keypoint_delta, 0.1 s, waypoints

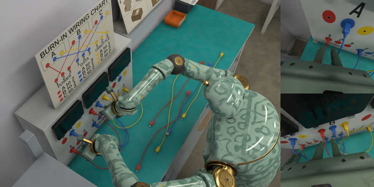R -162 1135 797, -54 74 40, 59 0 81, 25. L -259 1225 646, -61 74 28, 42 0 91, 25. Base. Camera 1369, 0 78 62, 100 0 0

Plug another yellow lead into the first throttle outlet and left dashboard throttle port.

R555500524507500515513500509 L546449512476502460500502452 B500500500
